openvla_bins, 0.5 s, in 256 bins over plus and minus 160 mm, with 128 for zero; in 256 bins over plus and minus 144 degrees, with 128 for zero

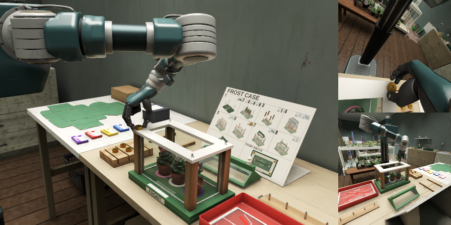R -106 42 1022, -1 95 31, -97 6 -21, 25, tips 15 26 125, 24 67 125, 6 66 125, -10 43 56, -22 42 51. Base. Camera 565, 1 -95 -30

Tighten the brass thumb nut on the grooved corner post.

127 128 128 128 74 111 84 128 128 128 128 127 128 128 128 128 128 127 135 129 126 133 128 128 128
